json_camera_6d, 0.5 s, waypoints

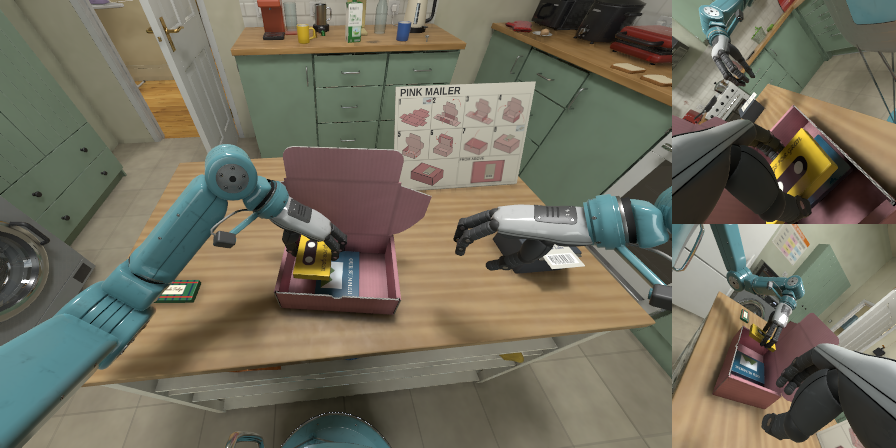R 233 51 402, -22 55 81, -85 -52 12, 38, tips 15 20 124, 21 73 126, 4 73 125. L -45 57 495, 1 60 80, -100 -4 5, 63, tips 15 -10 125, 21 -88 126, 4 -89 125. Base. Head 0 49. Camera 1331, 0 -66 -75
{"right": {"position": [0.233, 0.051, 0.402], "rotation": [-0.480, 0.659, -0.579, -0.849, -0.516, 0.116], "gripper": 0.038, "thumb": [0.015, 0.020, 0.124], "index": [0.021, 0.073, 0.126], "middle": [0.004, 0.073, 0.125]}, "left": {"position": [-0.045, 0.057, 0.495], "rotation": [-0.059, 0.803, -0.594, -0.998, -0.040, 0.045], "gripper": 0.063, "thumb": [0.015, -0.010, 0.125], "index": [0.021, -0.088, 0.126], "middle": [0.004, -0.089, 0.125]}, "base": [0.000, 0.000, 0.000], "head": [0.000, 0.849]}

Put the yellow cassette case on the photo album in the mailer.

{"right": {"position": [0.233, 0.051, 0.402], "rotation": [-0.480, 0.659, -0.580, -0.849, -0.516, 0.115], "gripper": 0.038, "thumb": [0.015, 0.020, 0.124], "index": [0.021, 0.073, 0.126], "middle": [0.004, 0.074, 0.125]}, "left": {"position": [0.005, 0.058, 0.499], "rotation": [-0.057, 0.805, -0.591, -0.998, -0.035, 0.047], "gripper": 0.049, "thumb": [0.018, -0.042, 0.119], "index": [0.020, -0.066, 0.123], "middle": [0.004, -0.080, 0.124]}, "base": [0.000, 0.000, 0.000], "head": [0.000, 0.849]}
